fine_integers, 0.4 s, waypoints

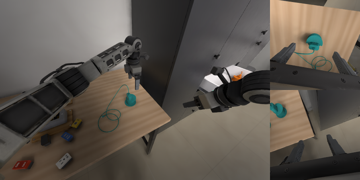R 413 -216 310, 48 22 -85, 42 -91 0, 64. L 566 61 287, 0 0 -100, -89 -45 0, 104. Base. Head 6 42. Camera 123 8 625, 74 7 -67, 10 -100 0
41275,-21598,30963,-28432,-6312,-8149,6362,56615,6148,28718,-26731,16466,29,10359,0,0,0,981,7331

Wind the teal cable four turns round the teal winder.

41284,-21597,30957,-28433,-6312,-8150,6362,55868,7000,19618,-26878,16224,57,10359,-5,3,-3,966,7331
